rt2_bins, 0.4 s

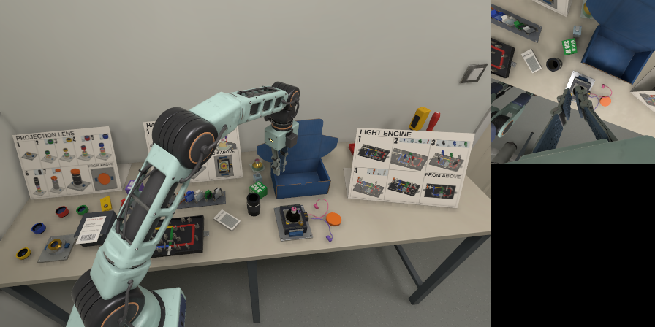R 450 -428 258, 2 1 -100, 61 -79 0, 12. Base. Camera -201 -284 896, 73 -3 -68, -9 -99 -5

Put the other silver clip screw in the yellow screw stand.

0 88 95 71 127 127 131 233 128 128 128
